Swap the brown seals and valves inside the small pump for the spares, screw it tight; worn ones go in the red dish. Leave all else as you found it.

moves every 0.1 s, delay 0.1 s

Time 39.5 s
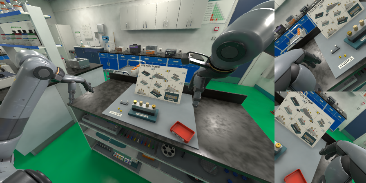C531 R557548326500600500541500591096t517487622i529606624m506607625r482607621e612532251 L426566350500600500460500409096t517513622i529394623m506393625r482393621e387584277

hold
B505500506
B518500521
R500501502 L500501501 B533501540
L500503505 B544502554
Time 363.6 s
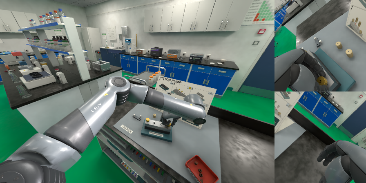C531 R638588286499600500560500580056t517511624i527583625m506583624r484583621e608519181 L550617345509599495587489452017t517473624i525440625m506438624r487460566e481543325

L500500500500512500500t501487497i499508498m500506498r500500497
L500499500500527500500m500507498r500500497
L501499500500540500500r500500497e480489505
L501500500500549500500t501485496i499509497m500507497r500500497
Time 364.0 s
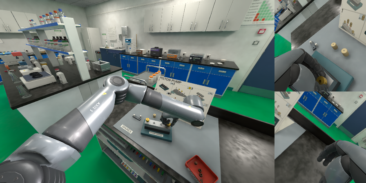C531 R638588286499600500560500580056t517511624i527583625m506583624r484583621e607519182 L550617345508599493576490436016t517471623i525440625m506439624r487460562e478542326

L502499500500554500500t501483495m500507497r500500497e468488506
L502499499501554500500t501482494i499510496m500508496
L502499499501555499500r500499498
L502499499500554499500e463497503
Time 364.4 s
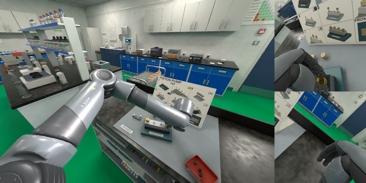C531 R638588286499600500560500580056t517511624i527583625m506583624r484583621e607519182 L551617344500599490508490401015t517471623i525440625m506439625r487460559e465537329

L501498498500555500500t501483495r500499499
L501498498500554500500e473496499
L501498498500550499500r500499499
L501497499500545499500e491490497
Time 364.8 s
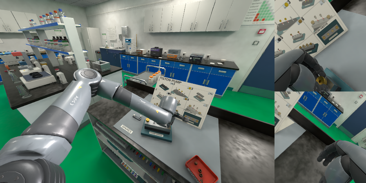C531 R638588286499600500560500580056t517511624i527583625m506583624r484583621e608519181 L551618344493599492440489420015t517471623i525440625m506439624r487459557e451537329

L501497499500542499500
L501497499500539499500
L501497500501537500500e505500500
L501497500501537500500
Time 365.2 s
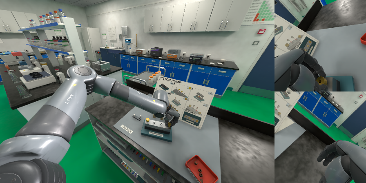C531 R638588286499600500560500580056t517511624i527583625m506583624r484583621e607519182 L551618343489599498402489482015t516471623i525441624m506439624r487458556e448534329

L500497500500539500500e507521505
L500498500500541500500
L499498500501546501500
L498498499501551501500e530521502
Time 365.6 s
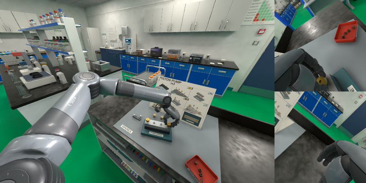C531 R638588286499600500560500580056t517511624i527583625m506583624r484583621e607519182 L551617343490599503406490532015t517471623i525441624m506439624r487458556e452542330

L498498499500554501500
L498498500500555501500
L498498500500555501500e547510493
L498498500501555501500
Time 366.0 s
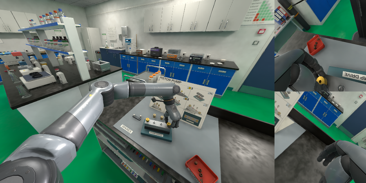C531 R638588286499600500560500580056t517511624i527583625m506583624r484583621e607519182 L550617343496599510455489589015t517471623i525440624m506439624r487458556e466551330

L499499500501556501500e543502487
L499499500501555502500i499509497m500508497r500499500
L499498500501549502500t500492498i500504499m500504499
L500499500501538501500t500501500i500499500m500499500r500501500
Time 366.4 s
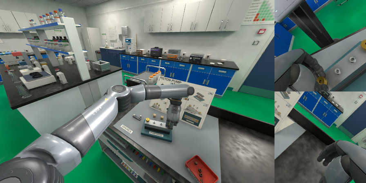C531 R638588286499600500560500580056t517511624i527583625m506583624r484583621e607519182 L550617344506599509544489589015t517471623i525440624m506439624r486458556e483552325

L500499500501525501500r500501500e510497496
L499499499501511501500t499502500i500499500m500498500
Lt499502500i500499500m500498500
Lt500503500i500497500m500497500
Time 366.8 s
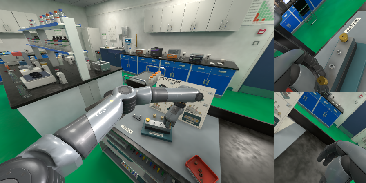C531 R638588286499600500560500580056t517511624i527583625m506583624r484583621e607519182 L550617344509599507575489565019t517473624i525438625m506437624r487458556e487552323

Lt500504500i501493500m500495500r500501504
Lt500503500r500502506
Lt500499500m500497500r500501507
Lr500500506
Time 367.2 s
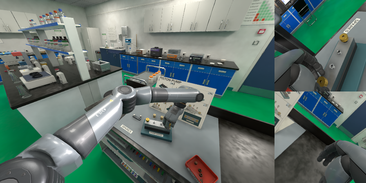C531 R638588286499600500560500580056t517511624i527583625m506583624r484583621e607519182 L550617344508599507575489565029t517477624i525432625m506433625r487459560e487552323

Lr500500504
hold
Lr500500501
hold
L499500500500497500500
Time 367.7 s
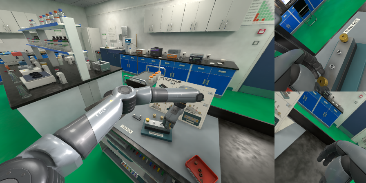C531 R638588286499600500560500580056t517511624i527583625m506583624r484583621e607519182 L550617344508599507575489565028t517475624i526431625m506431625r487460566e487552323

L499500499500484500500
L500499499500469500500
L500498499499457500500e484498508
L500497499499449500500
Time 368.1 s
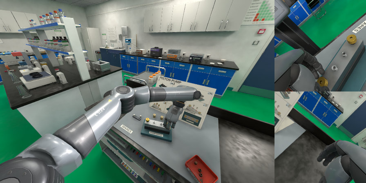C531 R638588286499600500560500580056t517511624i527583625m506583624r484583621e607519182 L550617344506599509557489581028t517476624i526431625m506431625r487460566e484553324

L501496500500446500500
L501496500499446500500e460494511
L501497500499446499500e456489509
L502499500500446499500
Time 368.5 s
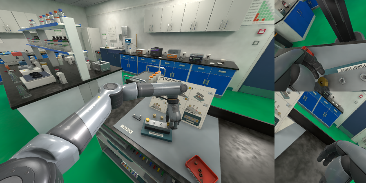C531 R638588286499600500560500580056t517511624i527583625m506583624r484583621e607519182 L550616344497599511482489598028t517475624i526431625m506431625r487460566e471550329

L502500500500446499500e459484503
L502499500500446499500
L502498500500451498500e476473497
L502499500500456498500e486465493
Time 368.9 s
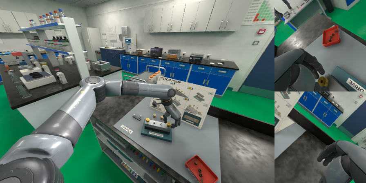C531 R638588286499600500560500580056t517511624i527583625m506583624r484583621e608519182 L551616343490599506416488553028t517475624i526431625m506431625r487460566e454544331

L502499501500461498500
L502498500499464499500
L501499500499466499500
L500501500499465500500e500491497
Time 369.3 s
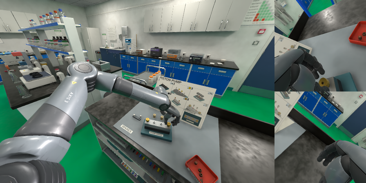C531 R638588286499600500560500580056t517511624i527583625m506583624r484583621e607519182 L551615343489599499401489494028t517475624i526431625m506431625r487460566e451530328

L499502500499460500500e494516505
L498502501500456500500e496523507
L498501503500452500500
L499500502500448500500
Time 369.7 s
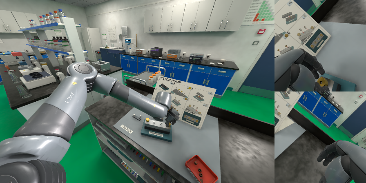C531 R638588286499600500560500580056t517511624i527583625m506583624r484583621e607519182 L551616343491599493421489440028t517475624i526431625m506431625r487460566e450532328

L500500501500446500500e530501500
L500500501500445500500
L498501501500445500500e538504497
L497503500499445501500t500498500i500503500m500502500
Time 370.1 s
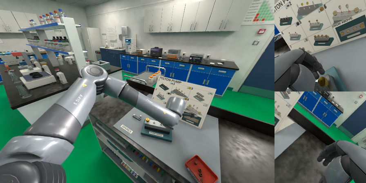C531 R638588286499600500560500580056t517511624i527583625m506583624r484583621e607519182 L551616344499599490488490401028t517475624i526431625m506431625r487460566e461534329

L498503500499445501500t500494500i499506500m500505500e537510494
L499504499499446500500
R500500500 L499503498499453501500t500500499i499506500m500505500
L498501499499463501500i499506500m500505500e520508494
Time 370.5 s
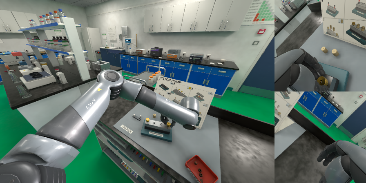C531 R638588286499600500560500580056t517511624i527583625m506583624r484583621e607519182 L551617345507599492556489418022t517473624i525435625m506435625r487460566e476539327

L499500500500479500500t500501500i500504500m500505500
Lt500494499i500503499m500502499
Lt501486497i500505497m500503497r500500497
Lt501485496m500504497
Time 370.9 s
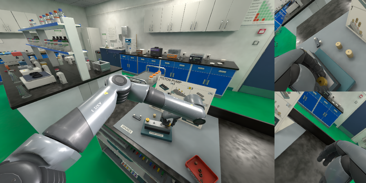C531 R638588286499600500560500580056t517511624i527583625m506583624r484583621e607519181 L550617345509599496587490452018t517474624i525440625m506439625r487460566e481541325

Lt501484496i499507498m500505498r500500497
L499499500500512500500i499508498m500506498r500500497
L499499500500527500500t501489497i499507498m500505498r500500497
L500500501500539500500t501488497r500500497e480489505
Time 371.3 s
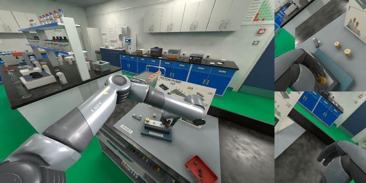C531 R638588286499600500560500580056t517511624i527583625m506583624r484583621e607519182 L550617345509599495583490445015t517470623i525439625m506439624r487460563e480541325

L501500500500549500500t501486496i499508497m500506498r500500497
L501499500500554500500t501484495i499509497m500506497
L501499500500555500500t501483495m500507497r500499498e465490505
L502499499501555500500
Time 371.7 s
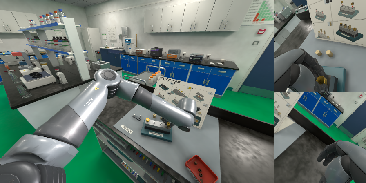C531 R638588286499600500560500580056t517511624i527583625m506583624r484583621e607519182 L551618345503599490529489405015t517470623i525439625m506439624r487460559e469537328

L502499499501555499500r500499499
L502498499500556499500e465497501
L501498499500554499500t502484495r500499499
L502498499500550499500
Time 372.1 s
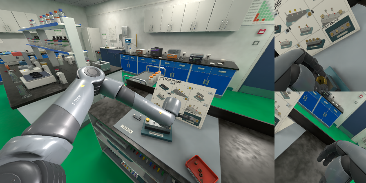C531 R638588286499600500560500580056t517511624i527583625m506583624r484583621e608519182 L551618344494599491449489415015t516470623i525439625m506439624r487458557e454534329

R501500499 L502497498500546499500e492487496
L502497498501541499500
L502497499501538499500
L502497499501536500500e505505502
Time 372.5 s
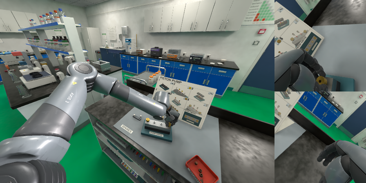C531 R639588286499600500560500580056t517511624i527583625m506583624r484583621e608519181 L551618343490599497406489469015t516470623i525440625m506439624r486458557e450531328

L501497499501536500500
L501497499500539500500e505521505
L500498499500542501500
R500500500 L499498499500546501500
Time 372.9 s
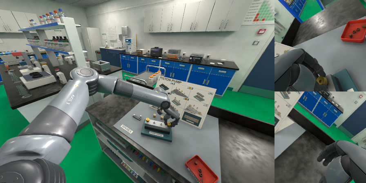C531 R639588286499600500560500580056t517511624i527583625m506583624r484583621e608519181 L551618343490599503404489524015t517471623i525440625m506439624r486458557e451537329

L498498499500551501500e528526503
L498499498500555501500
L498499498500556501500e542515495
L498498498500556501500
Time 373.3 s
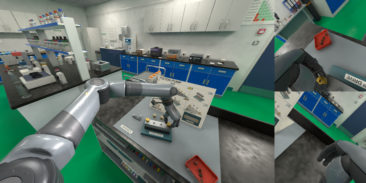C531 R638588286500600500560500580056t517511624i527583625m506583624r484583621e607519181 L550618343494599510446489583015t517470623i525440625m506439624r486458557e461548330

L498498499500556501500e545507489
L498499499500555501500
L498499499501555501500m500506498
L498499499501549502500t501492498i500504499m500503499e527499489
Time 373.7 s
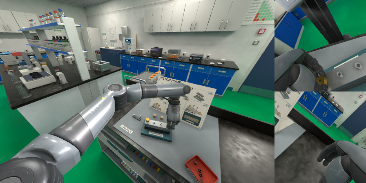C531 R638588286499600500560500580056t517511624i527583625m506583624r484583621e607519181 L550617344504599510524489596015t517470623i525440625m506439624r486458557e479552326

L498499500501539502500t500500499i500499500m500499500
L499499499501525501500t500501500
L499499499501511501500t499501500i500498500m500498500
Lt500501500i500498500m500498500
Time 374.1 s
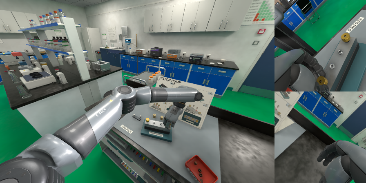C531 R638588286499600500560500580056t517511624i527583625m506583624r484583621e607519182 L550617344508599507573489567018t518473623i525438625m506438624r486458557e486552323

Lt500502500i500497500m500497500
Lt500504500i501494500m500495500r500501504
L499500500500498500500r500502506
L499500499500485500500t499501500m500497500r500502507
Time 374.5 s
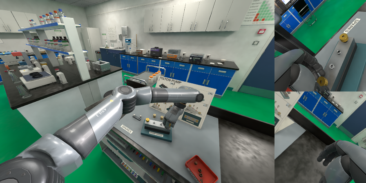C531 R638588286499600500560500580056t517511624i527583625m506583624r484583621e607519182 L550617344508599507575489565024t517475623i525434625m506434624r487458558e487552323

L500499499500471500500t500499500r500501505
L500498500499458500500r500500504e485499508
L500497499499450500500t500499500
Re500501500 L500497499499446500500e465494513
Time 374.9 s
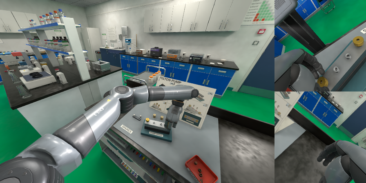C531 R638588286499600500560500580056t517511624i527583625m506583624r484583621e607519182 L550617344505599510544489589028t517476623i526431625m506432624r487460565e483552325

L501497499499445499500
L502497500500445499500
L502499501500445500500e457487506
L501499501499445499500
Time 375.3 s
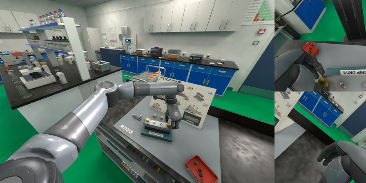C531 R638588286499600500560500580056t517511624i527583625m506583624r484583621e608519182 L551616343496599511464489593028t517476623i526431625m506432624r487460566e466549330

L502499501499447499500e465476499
L502499500500451499500
L502499500500455499500e486464493
L502499500500459498500
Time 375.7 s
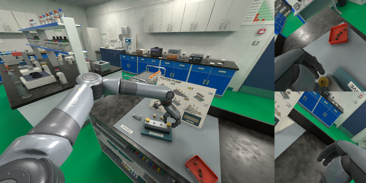C531 R639588286499600500560500580056t517511624i527583625m506583624r484583621e608519182 L551616343489599504409488539028t517476623i526431625m506432624r487460566e453540330

L502498501500464498500e503463489
L501499500500467499500
L500500500499466500500e503486495
L499502500499463500500e492514505
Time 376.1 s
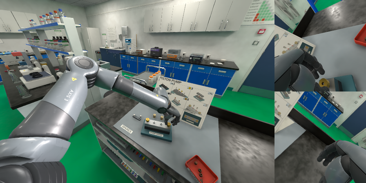C531 R638588286499600500560500580056t517511624i527583625m506583624r484583621e607519182 L551616343489599499402489483028t517476623i526431625m506432624r487460566e453524326

L498502501499459500500e492524508
L498501503500455500500
L499500502500449500500
L500500501500446500500
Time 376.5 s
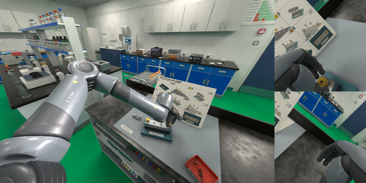C531 R639588286499600500560500580056t517511624i527583625m506583624r484583621e608519181 L551616343492599492429489430028t517476623i526431625m506432624r487460566e452530327

L500500500500445500500e535500498
L499502501499445500500
L498502501499446500500
L497504500499445501500t500495500i499506500m500504500e537509494
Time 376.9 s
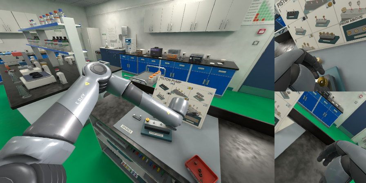C531 R638588286499600500560500580056t517511624i527583625m506583624r484583621e607519182 L551616344500599490493490401028t517476623i526431625m506432624r487460566e465532328

L498503499499445501500e537509492
L499502498499451501500t500501500i499506499m500504500
L499501498499461501500t500502500i499506500m500504501
L499500499500474500500m500504500
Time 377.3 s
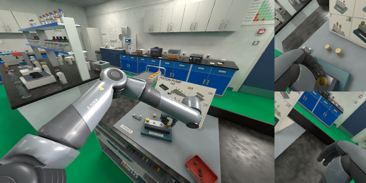C531 R638588286499600500560500580056t517511624i527583625m506583624r484583621e607519182 L550617345508599493573489432021t517473624i525437625m506435624r487460566e478536325

L499500499500489500500i500499500m500505500
Lm500505500
Lt500498500i500503499m500501500
L501500499t502481495i499512497m500507496r500500499
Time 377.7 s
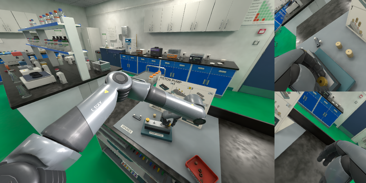C531 R638588286499600500560500580056t517511624i527583625m506583624r484583621e608519181 L550617345509599495587490451020t517475624i525437625m506440625r487460566e482538324

Lt504465487i498520493m500515492r500500497
L501500500500502500500t506457478i498526488m500520488
L500500500500512500500m500519489r500500497
L500501500500526500500t507458478i498527488m500520489r500500497e488491503
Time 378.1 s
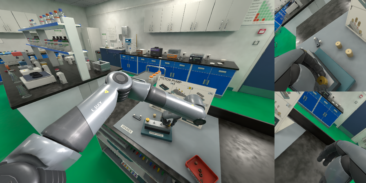C531 R638588286499600500560500580056t517511624i527583625m506583624r484583621e607519182 L550617345509599495586490450014t516470623i525439625m506442624r487460564e482538324

L500500501500539500500r500500497
L501500501500549500500r500500497
L501500500500553500500e469489506
L502500499500553500500r500499497
